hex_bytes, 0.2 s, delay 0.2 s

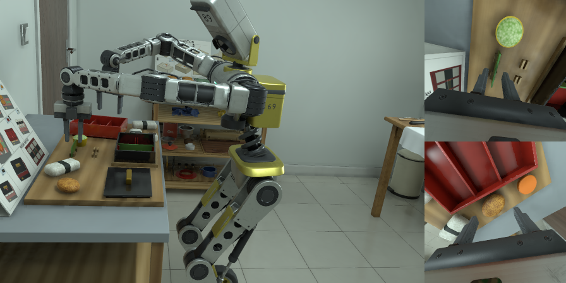R -380 445 1635, -3 99 12, -97 -6 25, 78. L -418 466 1295, 0 100 0, 99 0 15, 30. Base. Camera 537, 3 32 95, 100 -10 0

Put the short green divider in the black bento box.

8008008008008008004A780180086D800800800BA6800800800
